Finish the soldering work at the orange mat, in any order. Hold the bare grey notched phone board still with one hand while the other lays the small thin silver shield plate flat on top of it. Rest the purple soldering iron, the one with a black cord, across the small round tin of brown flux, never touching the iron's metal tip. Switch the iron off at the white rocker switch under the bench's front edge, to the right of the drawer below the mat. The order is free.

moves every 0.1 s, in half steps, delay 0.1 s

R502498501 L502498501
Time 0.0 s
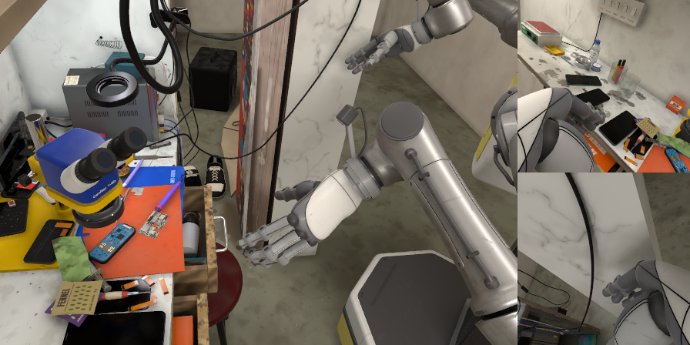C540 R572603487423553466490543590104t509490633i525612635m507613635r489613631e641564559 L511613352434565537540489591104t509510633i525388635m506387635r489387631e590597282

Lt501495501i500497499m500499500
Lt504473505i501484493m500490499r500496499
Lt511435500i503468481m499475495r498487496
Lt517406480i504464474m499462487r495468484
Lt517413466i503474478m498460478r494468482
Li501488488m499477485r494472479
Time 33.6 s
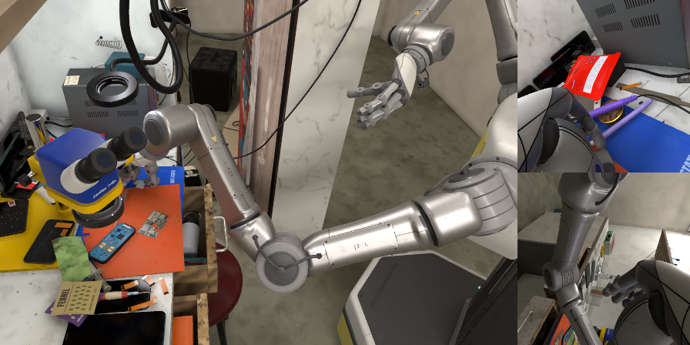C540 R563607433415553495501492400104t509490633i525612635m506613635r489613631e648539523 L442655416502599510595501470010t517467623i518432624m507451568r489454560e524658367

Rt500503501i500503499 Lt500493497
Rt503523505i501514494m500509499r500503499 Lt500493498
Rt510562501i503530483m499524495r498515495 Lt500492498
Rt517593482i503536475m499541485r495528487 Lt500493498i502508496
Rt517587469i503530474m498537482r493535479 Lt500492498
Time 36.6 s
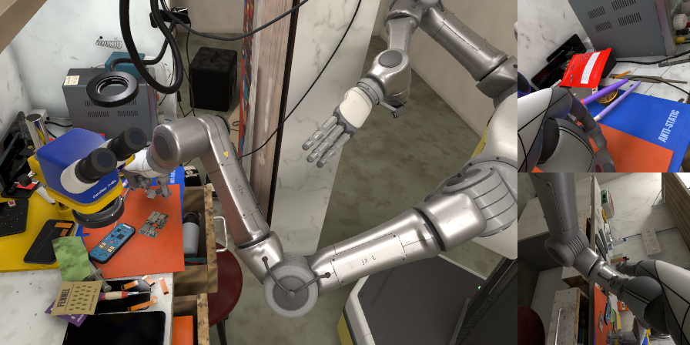C540 R537632421443582506461480410038t530605601i528652609m505666610r481657605e609576523 L452654405503599510590502456010t517468622i518432623m507451568r489454560e528662355

R439556472486524475500 L519498470500510500500
R439556472486524475500e457532446 L517500469501512498500
R435556473484524475500e458532442 L514502466501514498500
R430554474484524475500e461534441 L510504465498514499500
R499498504500502500500 L500498506500498500500
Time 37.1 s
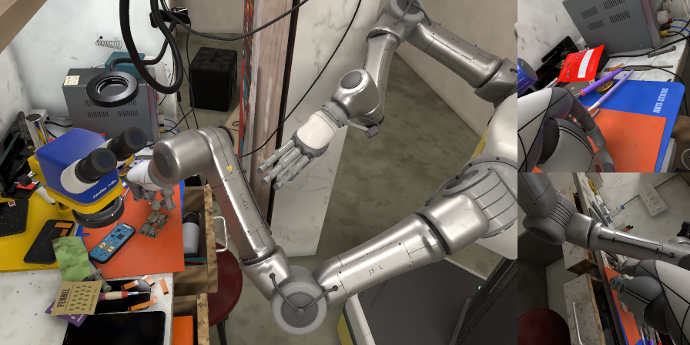C540 R528642417457590506447480418038t530605601i528652609m505665610r481657605e600582513 L455655397504599509585502447010t517468622i518432623m507451568r489454560e531663348

hold
R499500504 L500494515
hold
hold
hold
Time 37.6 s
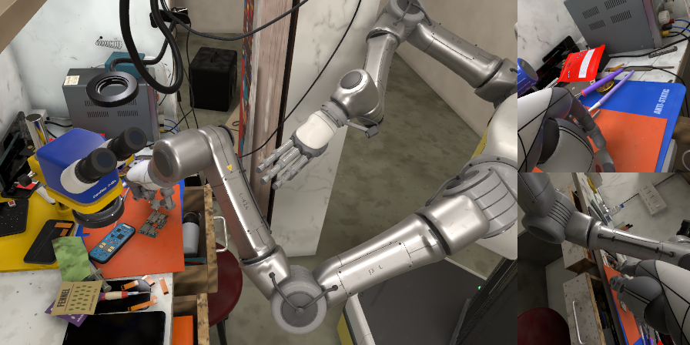C540 R528642417458590507446480418038t530605601i528652609m505665610r481657605e600582513 L455654400504599510586502450010t517468622i518432623m507451568r489454560e530663349

R502498501e509464484
Re518428466
R502496499e521418456
Re519430454
Re517440455 L502498501
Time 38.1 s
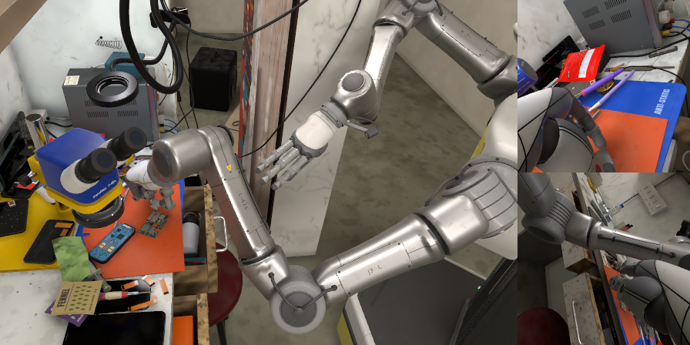C540 R527642417457590507446480418038t530605601i528652609m505665610r481657605e604567505 L455654400504599510586502450010t517468622i518432623m507451568r489454560e530663349

Re516450457
Re513462462
hold
R501496502
hold
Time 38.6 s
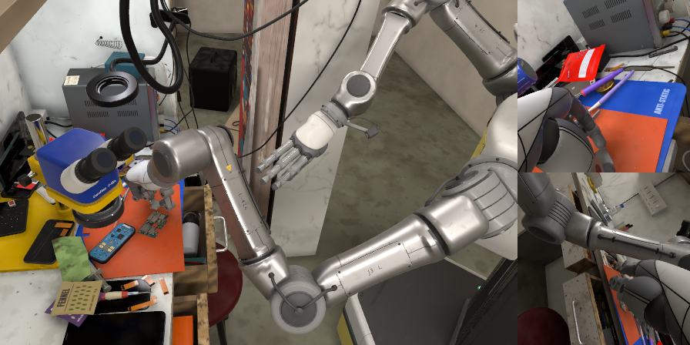C540 R527642417457590507446480418038t530605601i528652609m505665610r481657605e607559498 L455654400504599510586502449010t517468622i518432623m507451568r489454560e530663350

hold
hold
R501500498
R485508496496502499500
R455524489490508497500
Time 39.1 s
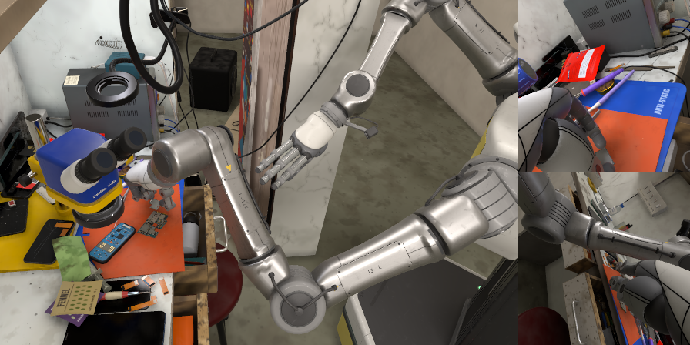C540 R525643417458591505445479419038t530605601i528652609m505665610r481657605e606560498 L455654400504599510586502450010t517468622i518432623m507451568r489454560e530663350

R424542482483514493500
R405558477476518491500 L502498501
R399570475472520490500
R405576475472522490500
R419570477475522493500
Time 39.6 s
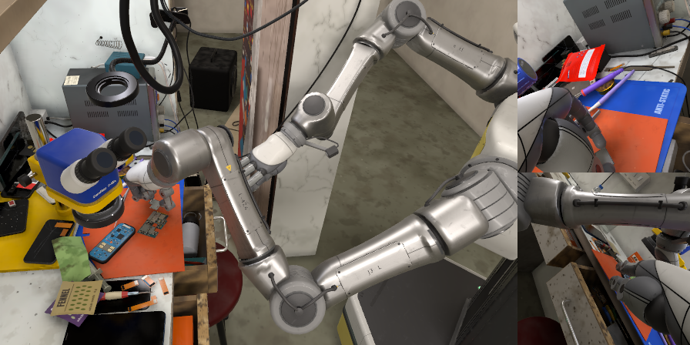C540 R502659411467594493431471434038t530605601i528652609m505665610r481657605e591585492 L455654400504599510586502450010t517468622i518432623m507451568r489454560e530663350

R441556481479518494500
R465536490486512498500
R487516496492506500500
hold
hold
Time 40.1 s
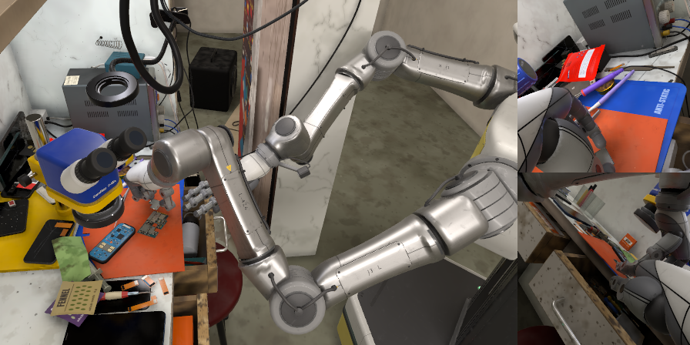C540 R494668408470594485424467444038t530605601i528652609m505665610r481657605e587600489 L455654400504599510586502450010t517468622i518432623m507451568r489454560e530663349

hold
hold
Re498524508
Re496544515
Re497552518
